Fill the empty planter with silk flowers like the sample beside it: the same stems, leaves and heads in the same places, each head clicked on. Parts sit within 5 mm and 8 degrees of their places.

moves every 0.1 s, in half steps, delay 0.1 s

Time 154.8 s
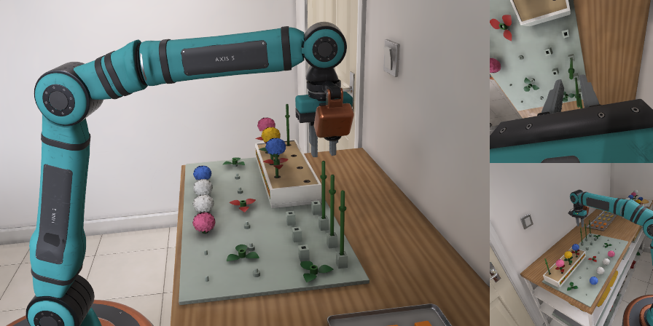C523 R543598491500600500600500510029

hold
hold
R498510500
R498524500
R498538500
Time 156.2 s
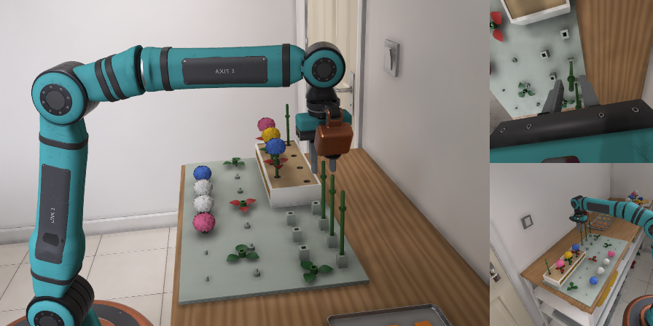C523 R543608491500600500599500511029

hold
hold
R498484500
R498460500500500500497
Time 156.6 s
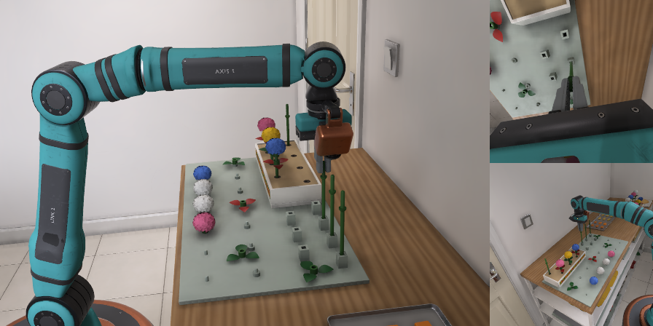C523 R543608491500600500599500511007

R498430504
R497404508
R494406534
R491432569
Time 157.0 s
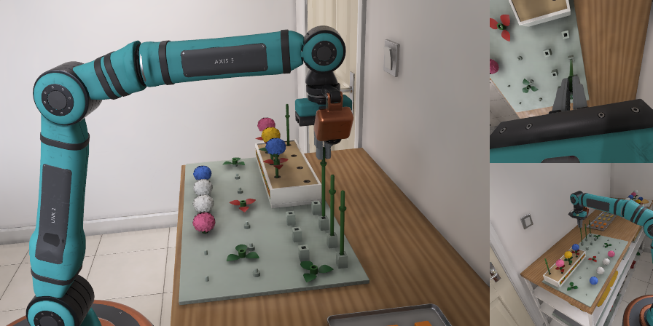C523 R543597492500600500599500511006

R485464603
R483484619
R483492623
R485496623
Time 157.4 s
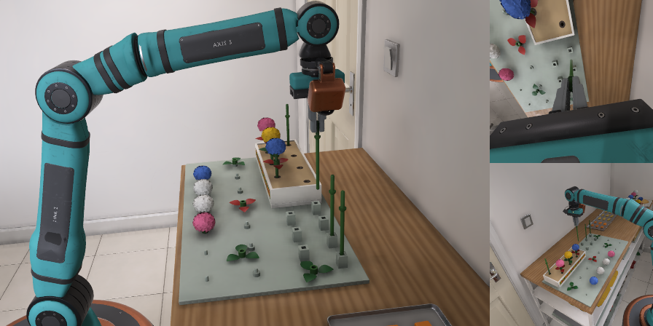C523 R541589507500600500599500511006

R485496623
R483498621
R483498621
R483500621
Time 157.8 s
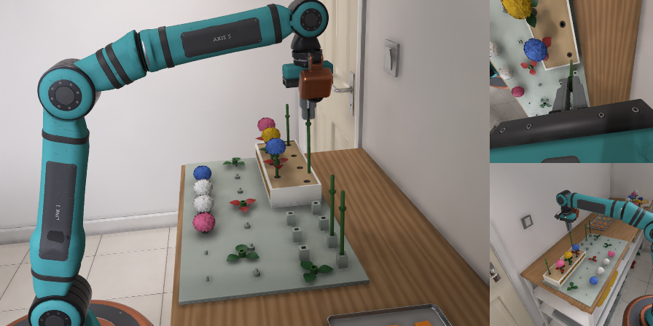C523 R538588530500600499599500511006

R485500621
R485500621
R485502619
R483504619
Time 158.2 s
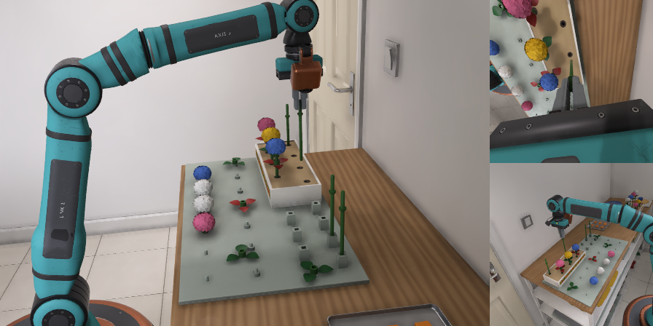C523 R536589552500600499599500511006

R485508605
R487512581
R493512550
R496508522
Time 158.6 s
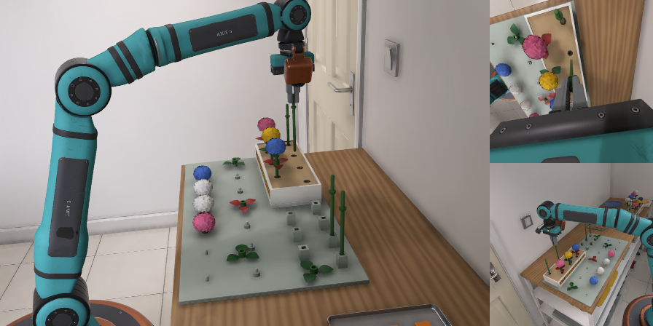C523 R533590572500600499599500511006

hold
hold
hold
hold
R498498498500502500500
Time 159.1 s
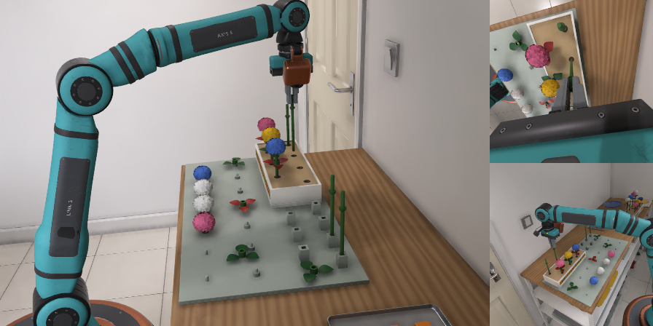C523 R533592575500600500599500511006

R498498496
R499496494
hold
R498496496
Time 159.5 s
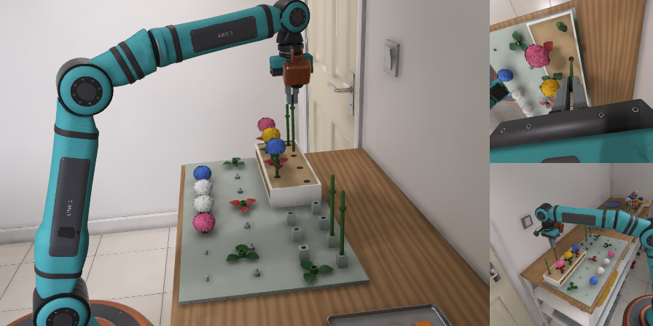C523 R533592574500600500600500510006

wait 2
R498508500
R498516500
R498522500
R498524498
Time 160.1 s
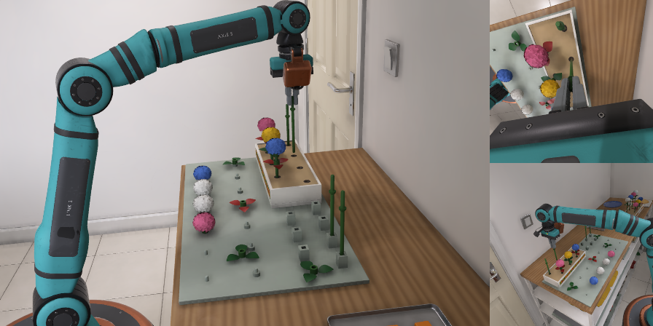C523 R533593575500600500600500510006

R498528498
R498532498
R498534498
R496532498
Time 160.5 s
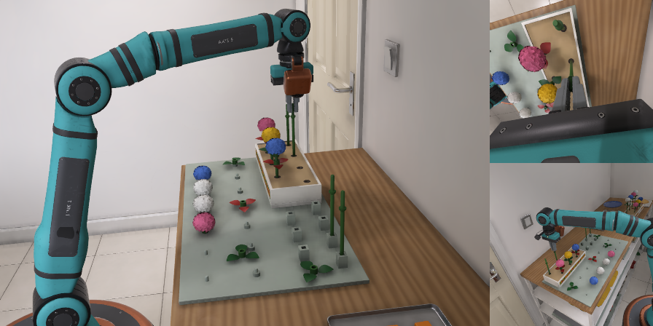C523 R533599575500600500600500510006

R496526498
R496516498
hold
R498500498
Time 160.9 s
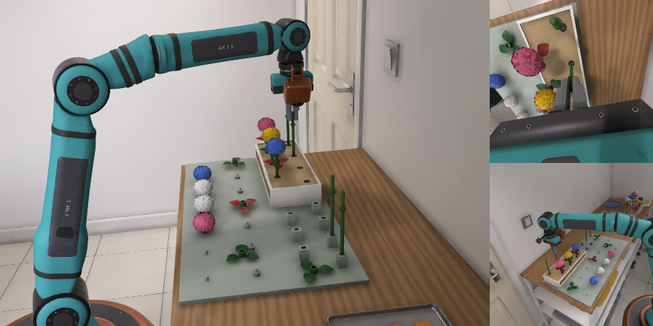C523 R533605575500600500600500510006

hold
hold
R498498498500500500523
hold
hold
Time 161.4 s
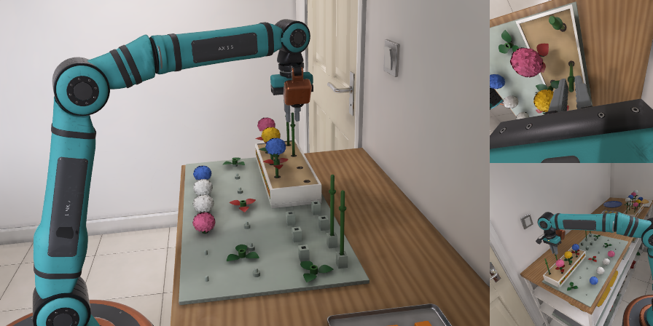C523 R533605575500600500600500510025

hold
R498482498
R498454496
R501436472
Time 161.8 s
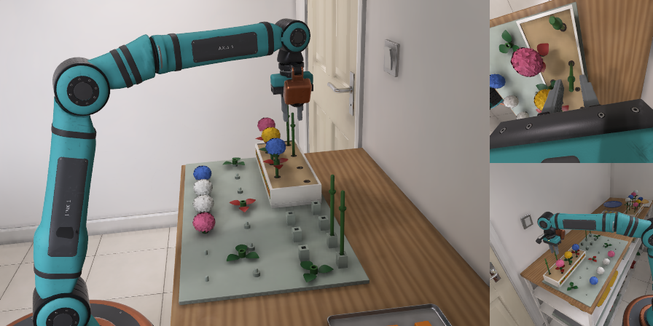C523 R533604575500600500600500510029

R505440430
R511456391
R513470371
R513480367
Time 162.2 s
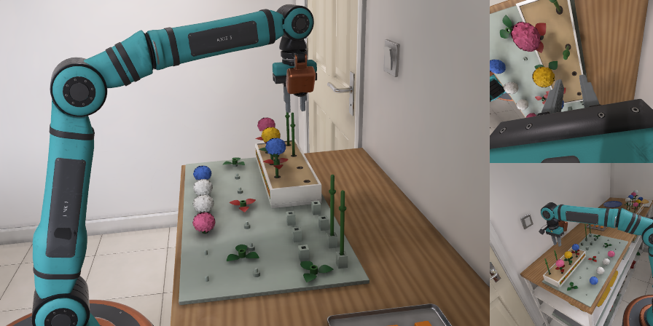C523 R535594561500600500600500510029

R511488366
R511492366
R511494364
R513496365
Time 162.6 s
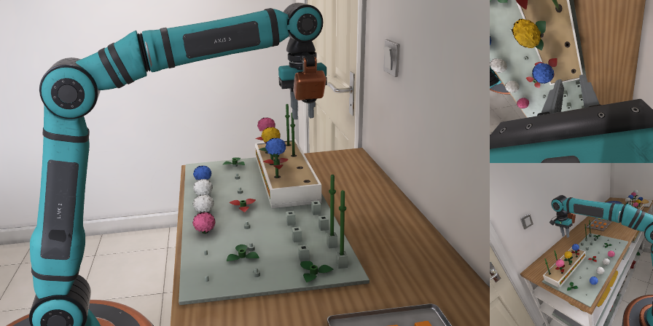C523 R538592534500600500600500510029

R513498365
R513500367
R511500366
R511502366
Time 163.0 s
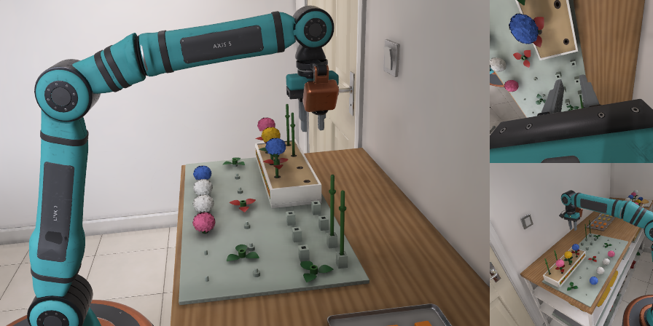C523 R540592513500600500600500510029

R513504367
R513510369
R513514371
R509520384
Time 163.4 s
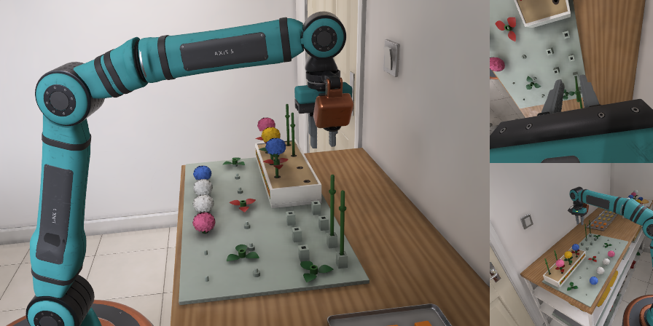C523 R543593488500600500600500510029

R507524408
R504522440
R503514472
hold
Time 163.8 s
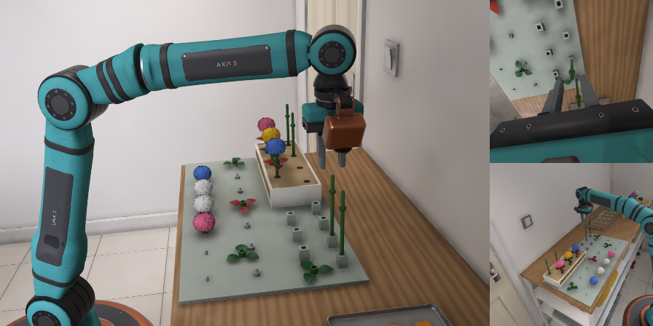C523 R544598472500600500600500510029

R498498502
hold
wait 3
R497498506
hold
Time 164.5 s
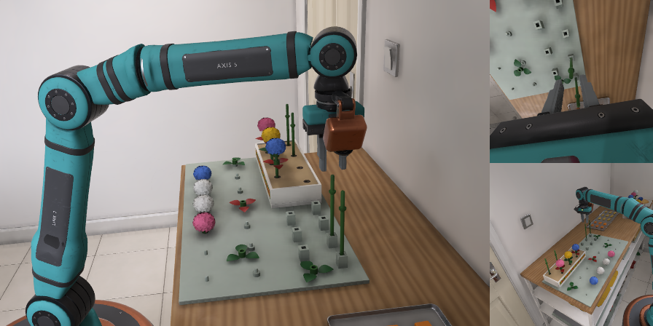C523 R544598472500600500600500510029

hold
hold
R498520502
R498540502
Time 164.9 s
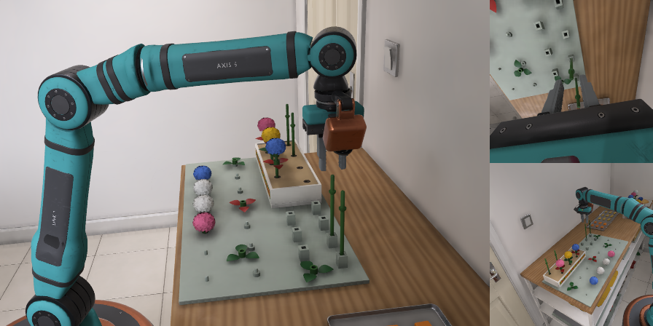C523 R544598473500600500600500510029

R498550500
R498544500
R498526500
hold
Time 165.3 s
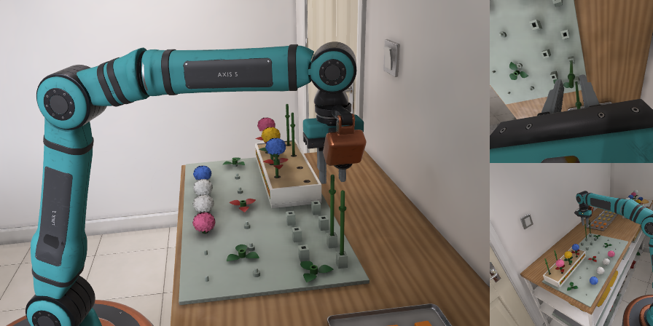C523 R544606473500600500600500510029

hold
hold
R498498502500498500477
hold
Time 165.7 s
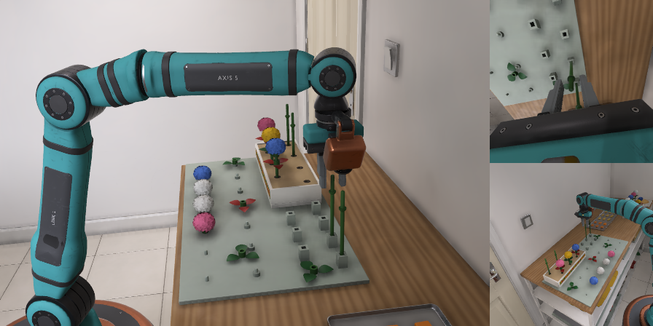C523 R544608472500600500600500510029

hold
hold
hold
R498496502500500500497
R498482502
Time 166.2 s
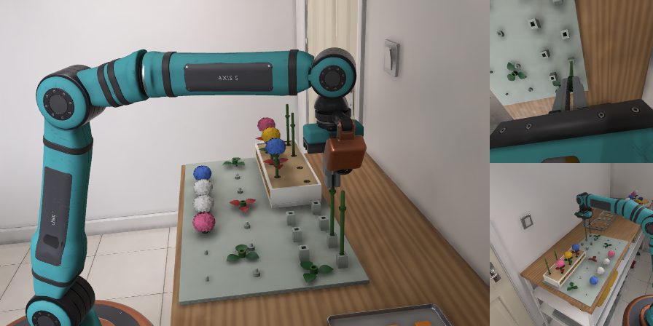C523 R544608473500600500599500511007

R498456502
R497426508
R496404522
R492410551
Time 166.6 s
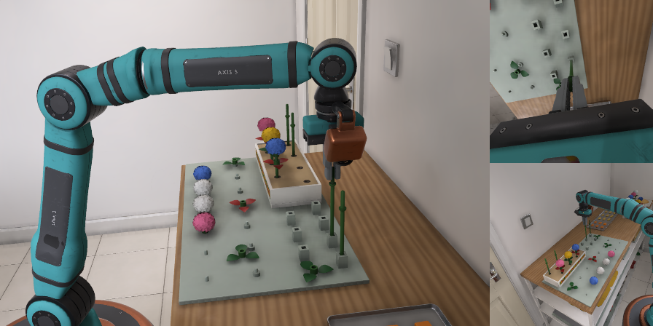C523 R544599473500600500599500511007

R489434587
R484462615
R482480627
R482488629
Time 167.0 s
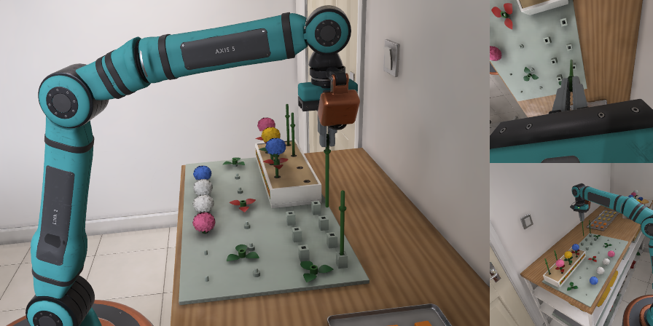C523 R543589486500600500599500511006

R484492629
R484496631
R484500631
R482502629
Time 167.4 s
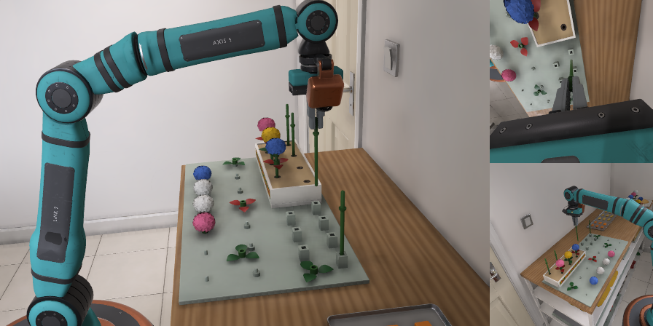C523 R540588512500600499599500511006

R482502629
R482504629
R484508627
R486512613
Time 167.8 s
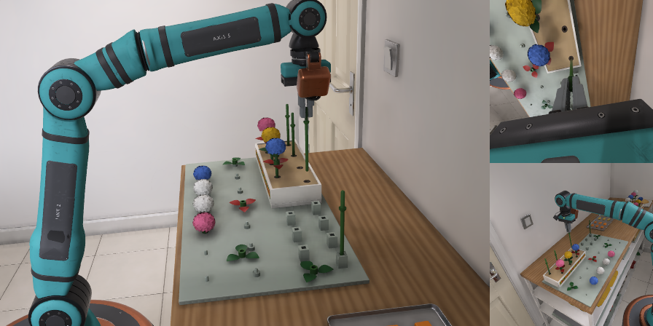C523 R538588533500600499599500511006

R488516591
R490514559
R495508530
hold
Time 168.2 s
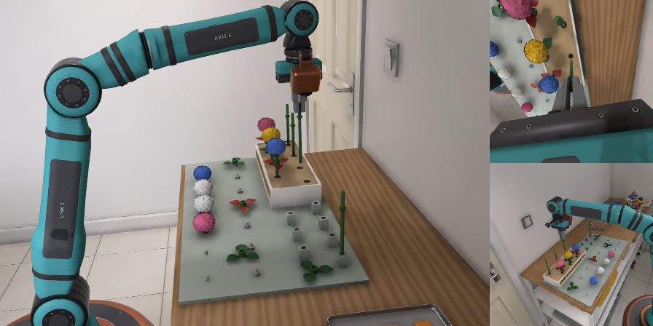C523 R536591551500600499599500511006

hold
hold
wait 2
R496496496
R497496494
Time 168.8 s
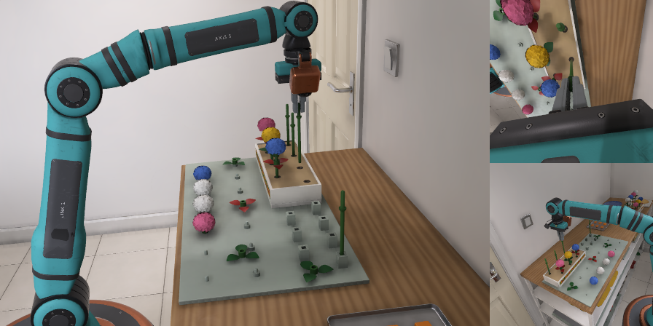C523 R536592553500600500599500511006

hold
hold
hold
R498508500
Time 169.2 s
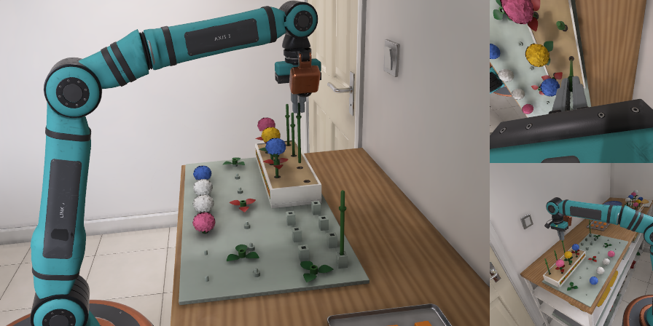C523 R535592552500600500599500511006

R500518500
R500524500
R498524500
R496528500
